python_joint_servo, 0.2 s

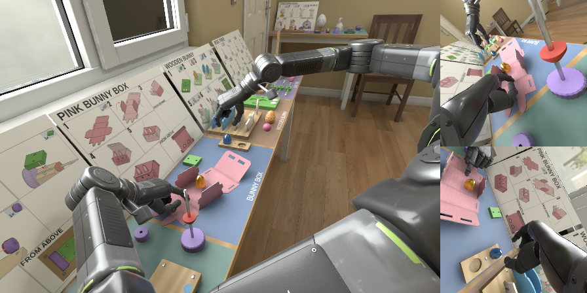R joints 94 33 -88 88 71 -45 -1, 632 -57 93, 25 -5 -97, 52 85 9, 24, tips 15 20 124, 16 74 125, 6 44 74, -10 41 66, -22 39 60. L joints 57 53 -46 79 107 -72 -72, 530 281 0, 2 -14 -99, -17 98 -14, 0, tips 33 -78 95, 29 -110 121, 5 -41 64, -10 -38 59, -22 -38 54. Torso joints 158. Base. Camera 127 475 473, 60 -59 -54, -72 -70 -4
right.servo_j([1.645, 0.569, -1.535, 1.539, 1.233, -0.786, -0.018])
right.gripper.move(0.024)
right.move_thumb(0.015, 0.020, 0.124)
right.move_index(0.016, 0.074, 0.125)
right.move_middle(0.006, 0.044, 0.074)
right.move_ring(-0.010, 0.041, 0.066)
right.move_little(-0.022, 0.039, 0.060)
left.servo_j([0.990, 0.924, -0.805, 1.371, 1.863, -1.262, -1.251])
left.gripper.move(0.000)
left.move_thumb(0.033, -0.078, 0.095)
left.move_index(0.029, -0.110, 0.121)
left.move_middle(0.005, -0.041, 0.064)
left.move_ring(-0.010, -0.038, 0.059)
left.move_little(-0.022, -0.038, 0.054)
torso.move(0.158)
base.move(0.000, 0.000, 0.000)

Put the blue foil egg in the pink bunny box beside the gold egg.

right.servo_j([1.612, 0.563, -1.543, 1.520, 1.213, -0.762, -0.026])
right.move_index(0.015, 0.073, 0.125)
right.move_little(-0.021, 0.039, 0.059)
left.servo_j([0.993, 0.921, -0.825, 1.379, 1.826, -1.257, -1.237])
left.gripper.move(0.001)
left.move_index(0.028, -0.101, 0.125)
